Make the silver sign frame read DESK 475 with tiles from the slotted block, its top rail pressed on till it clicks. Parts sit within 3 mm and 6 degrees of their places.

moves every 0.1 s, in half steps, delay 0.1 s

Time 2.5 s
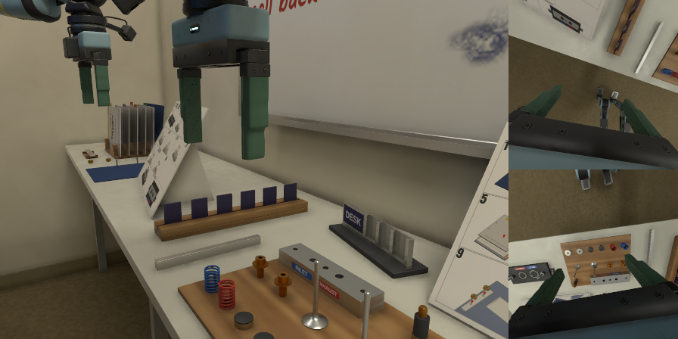C514 R487515346499600500440499580110e496472270 L417509436500600500559500419110e340460432

hold
B504501503
B513505512
B526510524
B538515536
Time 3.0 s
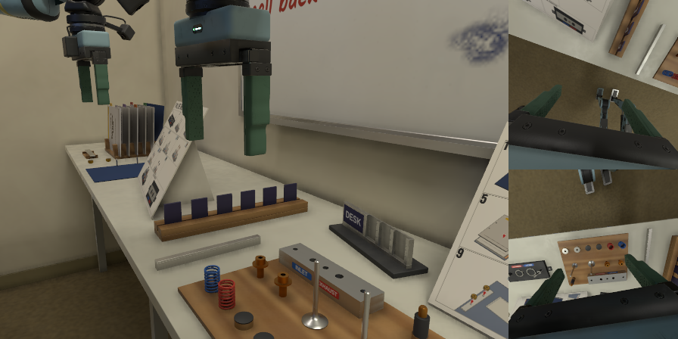C514 R488515354500600501437499578110e500472280 L414508442500600500562500422110e339460436

B547519544
B553522550
B556524552
B555523552
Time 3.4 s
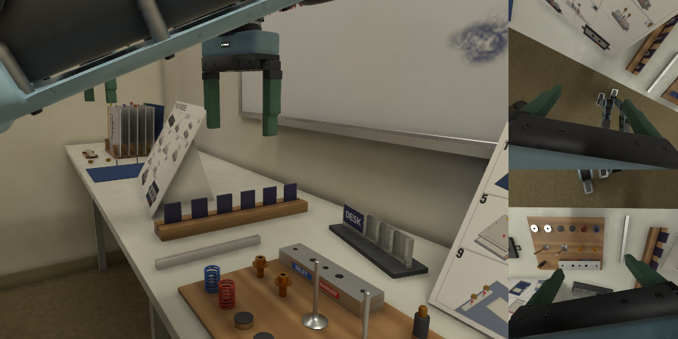C514 R490515394499600500427499568110e514472321 L405509470500600500573500432110e331460452

B552521549
B545519543
B536515534
B525510524
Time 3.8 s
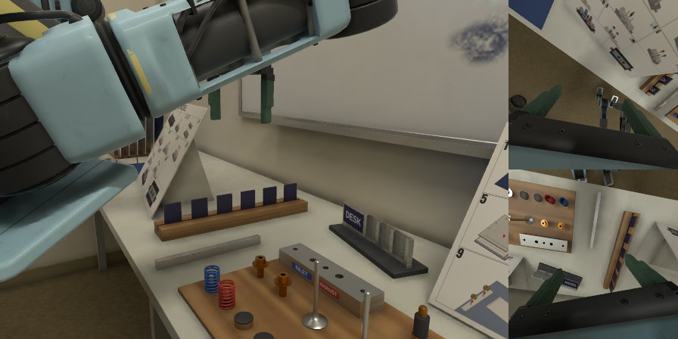C514 R488516429499600500418500558110e520472360 L393509494500600499581500442110e321460465

B513505512
hold
hold
hold
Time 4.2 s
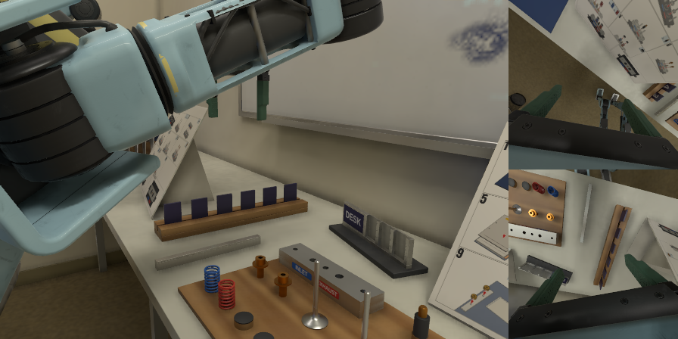C514 R487515434499600500417500556110e521472366 L390509496500600500583500444110e320460467

hold
hold
hold
hold
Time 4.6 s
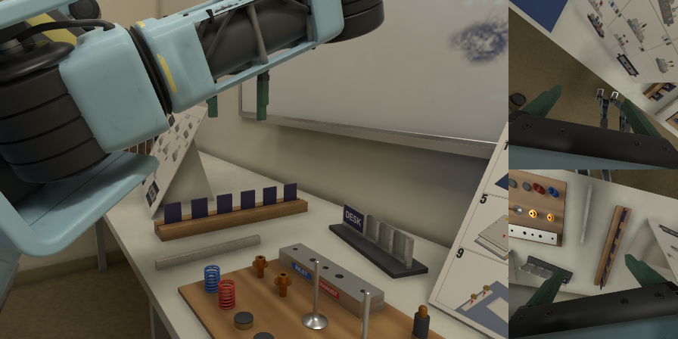C514 R487515434499600500417499556110e521472366 L390509496500600500583500444110e320460467

R496504502500514500497
R493510505500530500492
R491516505500548500500
R486520507500560500493
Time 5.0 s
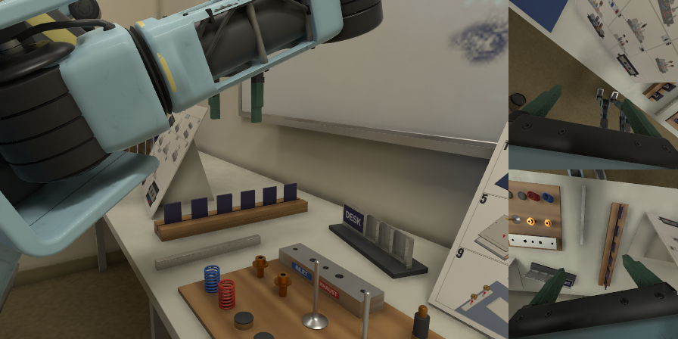C514 R485517435499600500431500573102e520472367 L390509496500600500583500444110e320460467

R485522508500566500500e491490508
R485524508500570500494
R485524508500572500500
R485524508502572501494
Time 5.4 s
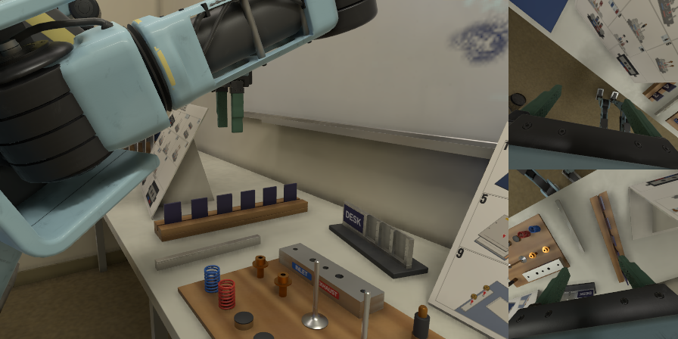C514 R482522437500600500477500597089e519471369 L390509496500600500583500444110e320460467

R484524510502570501500e488490511
R485524508500570500494
R485524508501572498500
R485524508501572498494
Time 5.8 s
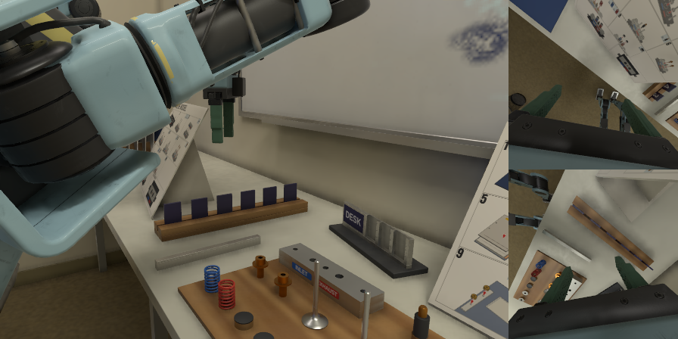C514 R479528439500600500531500595077e516469371 L390509496500600500583500444110e320460467

R485522508500570500500
R485524508502570501494e487492513
R484524510502572501500e485488511
R485522508500572500494
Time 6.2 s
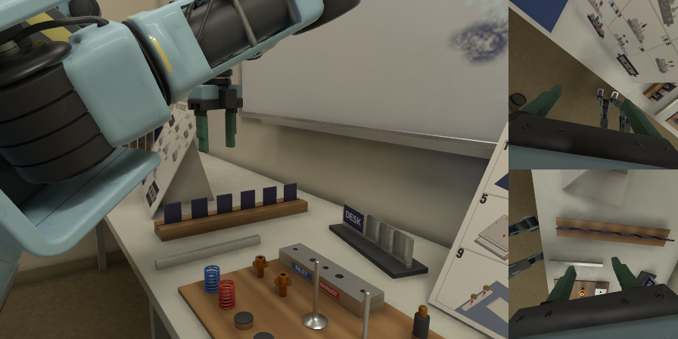C514 R475533441500600500576500565065e514468374 L390509496500600500583500444110e320460467

R485524508500570500500
R487524510500570500494
R485522508502572501500e483492514
R485522508500572500494e481488513
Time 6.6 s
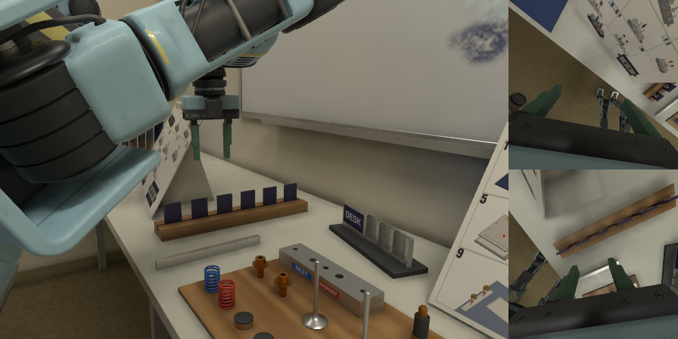C514 R472538443500600500599500517053e510467377 L390509496500600500583500444110e320460467

R485524508500570500500e487500515
R485524508501570498494e494514516
R485526508500570500500e492510516
R484524510502570501494
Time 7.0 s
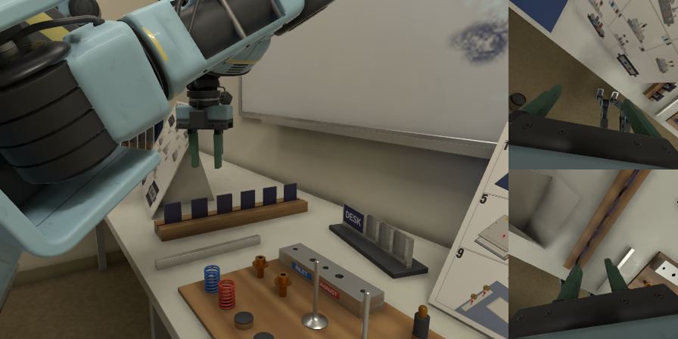C514 R469544445500600500593500463041e508468381 L390509496500600500583500444110e320460467

R485524508501572498500
R485526508500570500495
R488534508500564500500e487510518
R489542507500556500500
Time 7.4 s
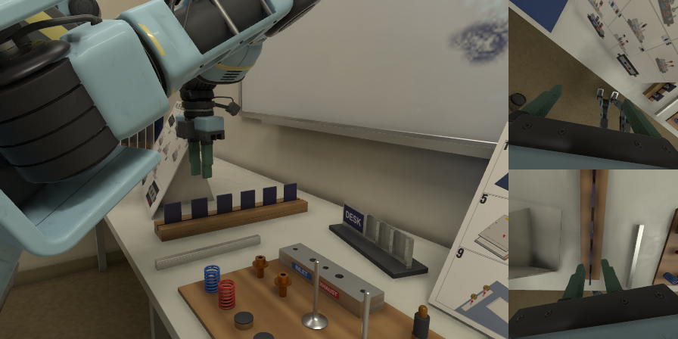C514 R466550447500600500562500422030e504468385 L390509496500600500583500444110e320460467

R492540504500534500500
R496530502500512500500
R500518500
hold
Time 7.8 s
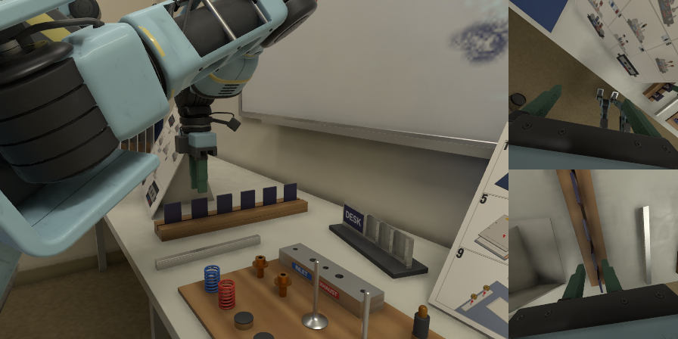C514 R465557447500600499549499413030e503471388 L390509496500600500583500444110e320460467

hold
hold
R498514499502500501491
R498528496502500501484
R498532496
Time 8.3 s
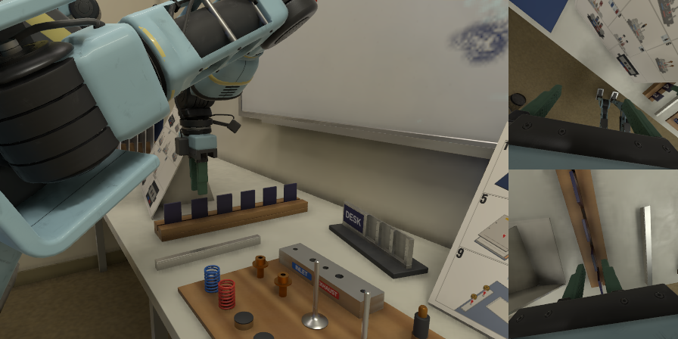C514 R464559447500600500549500413020e503472388 L390509496500600500583500444110e320460467

R498528499
R500516500
hold
R500500500502500501500
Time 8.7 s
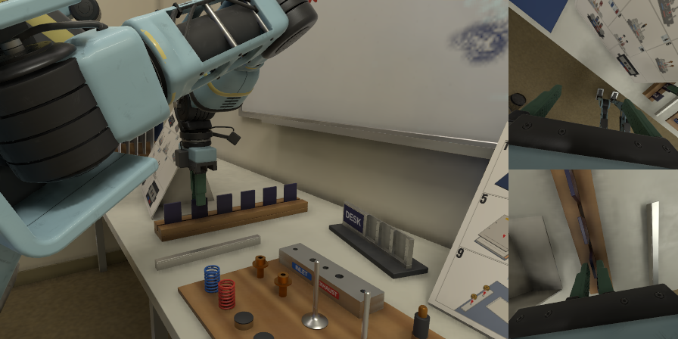C514 R464564446499600500549500413014e503474389 L390509496500600500583500444110e320460467

R500500500502500501486
hold
hold
hold
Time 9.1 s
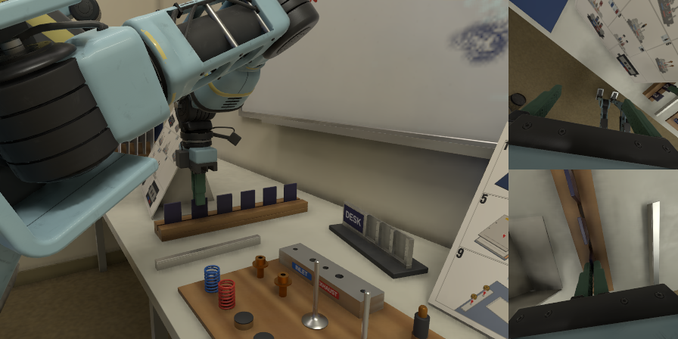C514 R464564446499600501549501413004e504474389 L390509496500600500583500444110e320460467

hold
hold
R500482500
R500462500
R504436498500498500500
